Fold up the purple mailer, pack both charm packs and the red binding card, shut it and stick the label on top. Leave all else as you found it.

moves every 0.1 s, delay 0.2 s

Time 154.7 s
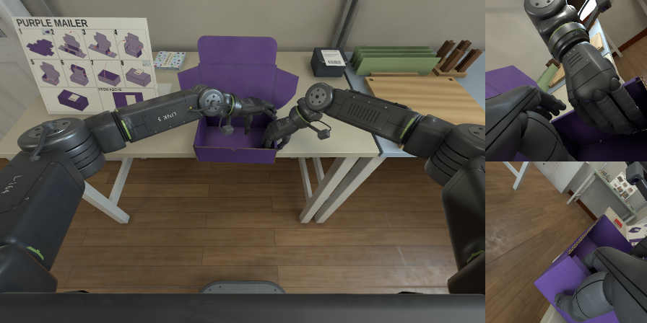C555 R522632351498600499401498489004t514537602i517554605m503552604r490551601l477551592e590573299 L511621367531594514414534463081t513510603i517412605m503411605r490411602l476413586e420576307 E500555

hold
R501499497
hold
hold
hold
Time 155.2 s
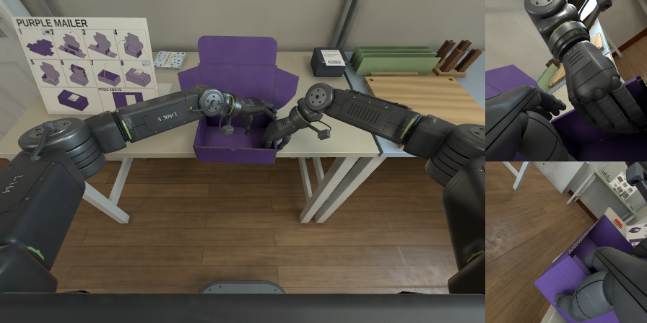C555 R522632351498600500401498489004t514537602i517554605m503552604r490550601l477551592e590573299 L511621367531594514414534463081t513510603i517412605m503411605r490411602l476413586e420576307 E500555

Rt499516492i500489497 L499502498500502500500
Rt498511495i500491498m501495498r500498499 L499506497500504499500
Rt498508497i501493498m501496498 L499510497
Rt497506498i501494499 L499512498
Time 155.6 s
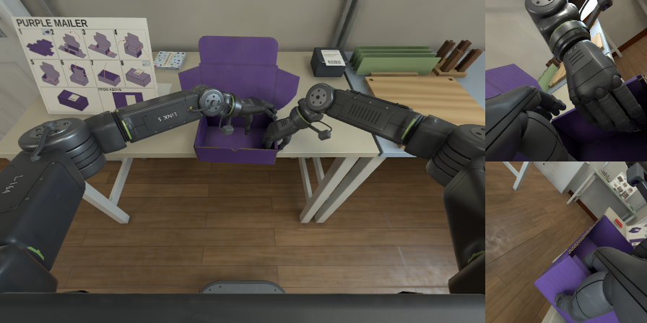C555 R522632351498600499401498489004t514536602i517554605m503552604r490550601l477551592e590573299 L510621367531594513413534464081t513510603i517412605m503411605r490411602l476413586e420577306 E500555

R499501499t497504499i500496499m500497499r500499500 L499513498
R499502500t497505498i500497499m500498499 L499515498m500501501
R499503500t498505498i500498499 L500515499m500503502
R500504501t498506498i500497500r500501500l500499500 L501514500i500503501m500505502
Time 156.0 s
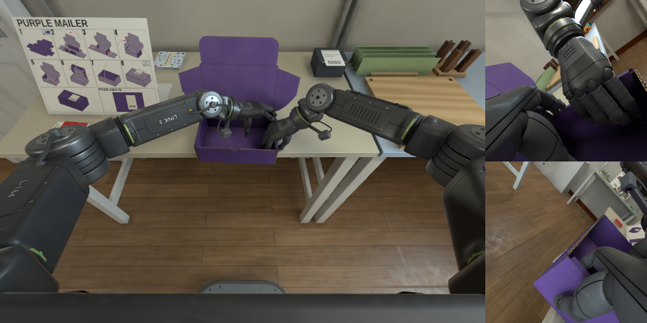C555 R522633351498600500401498489006t513534603i517553605m504552604r490550601l477551592e590573300 L510624367534593514413536466081t513510603i518409603m504407603r490411602l476413586e420580306 E500555

R500504501t498507497i500497499m500498499 Li500505502m500509503
R500504501t499509497 Li500507503m499511504
Ri500496499m500498500 Li500508503m499513504
Li500509503m499514504
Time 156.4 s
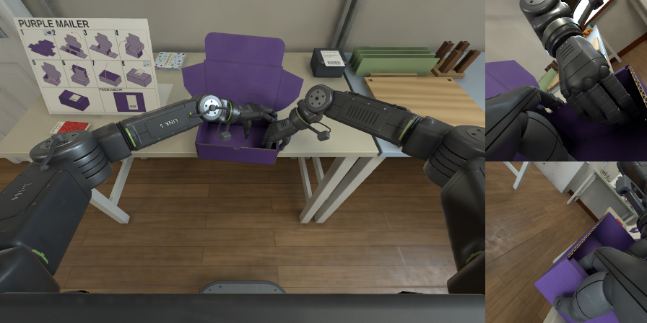C555 R522633352498600500401498489006t513534603i518553605m504551603r490550601l477550592e590574301 L511625367535592514414538467081t513510603i518406602m504404603r490411602l476413586e421582306 E500555

Ri500497500 Li500510504m499515504
Li500511504m499516504
Li499511504m499517504
Li499512504m499518504
